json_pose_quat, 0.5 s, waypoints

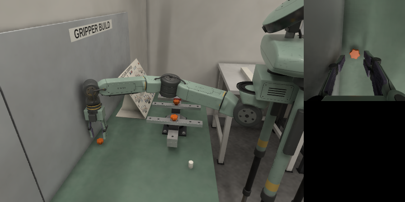R 885 169 61, -1 0 -100, -95 -31 0, 52. Base. Camera 355 824 644, 31 -84 -45, -94 -35 -1
{"arm": {"position": [0.885, 0.169, 0.061], "rotation": [0.000, 0.808, -0.589, -0.003], "gripper": 0.052}, "base": [0.000, 0.000, 0.000]}

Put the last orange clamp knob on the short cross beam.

{"arm": {"position": [0.884, 0.166, 0.027], "rotation": [-0.002, 0.808, -0.590, -0.001]}}
